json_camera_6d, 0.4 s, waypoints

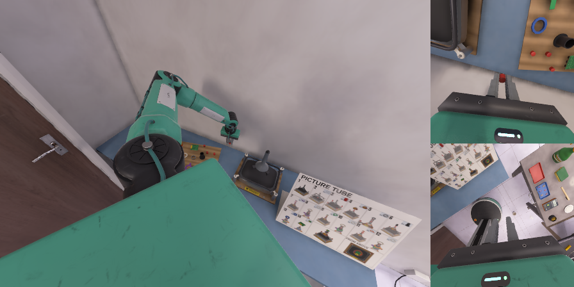R 494 298 138, 1 68 73, 65 55 -52, 18. L 98 -10 955, 7 56 82, -93 -26 25, 15. Base. Head 59 47. Camera 845, 0 -68 -73
{"right": {"position": [0.494, 0.298, 0.138], "rotation": [0.756, -0.484, 0.440, 0.654, 0.549, -0.520], "gripper": 0.018}, "left": {"position": [0.098, -0.010, 0.955], "rotation": [-0.356, 0.786, -0.506, -0.932, -0.259, 0.252], "gripper": 0.015}, "base": [0.000, 0.000, 0.000], "head": [1.030, 0.819]}

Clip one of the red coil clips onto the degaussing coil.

{"right": {"position": [0.494, 0.299, 0.139], "rotation": [0.756, -0.484, 0.440, 0.654, 0.550, -0.519], "gripper": 0.018}, "left": {"position": [0.232, 0.014, 0.884], "rotation": [-0.551, 0.710, -0.438, -0.829, -0.406, 0.385], "gripper": 0.000}, "base": [0.000, 0.000, 0.000], "head": [1.027, 0.819]}
